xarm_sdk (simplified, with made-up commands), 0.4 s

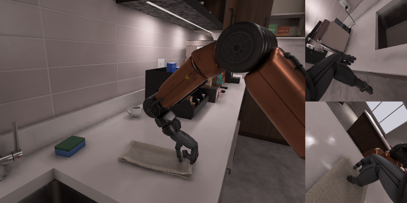R 151 -528 17, -1 1 -100, -79 61 1, 13, tips 13 21 104, 13 57 105, 5 36 63, -8 34 56. L 537 51 121, 0 0 -100, -100 0 0, 81, tips 13 10 103, 18 -89 104, 3 -89 105, -11 -90 102. Camera 417 -61 372, -28 -92 -28, -96 28 3
right.set_servo_cartesian([150.9, -527.6, 16.5, 179.2, -0.1, -127.7])
right.set_gripper_position(135)
right.move_thumb(12.7, 21.5, 104.2)
right.move_index(12.7, 57.4, 104.7)
right.move_middle(5.5, 36.4, 62.7)
right.move_ring(-8.3, 33.6, 55.7)
left.set_servo_cartesian([536.8, 50.9, 120.7, 180.0, 0.0, -90.0])
left.set_gripper_position(850)
left.move_thumb(12.6, 10.3, 103.3)
left.move_index(17.8, -89.0, 104.3)
left.move_middle(3.4, -89.5, 105.3)
left.move_ring(-10.6, -90.1, 102.1)

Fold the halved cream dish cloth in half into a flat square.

right.set_servo_cartesian([150.1, -527.9, 12.2, 179.2, -0.1, -127.6])
right.set_gripper_position(0)
right.move_thumb(13.5, 33.4, 102.1)
right.move_index(13.7, 47.2, 102.8)
right.move_middle(5.5, 36.4, 60.7)
right.move_ring(-8.3, 33.6, 53.7)
left.set_servo_cartesian([536.9, 50.9, 120.7, 180.0, 0.0, -90.0])
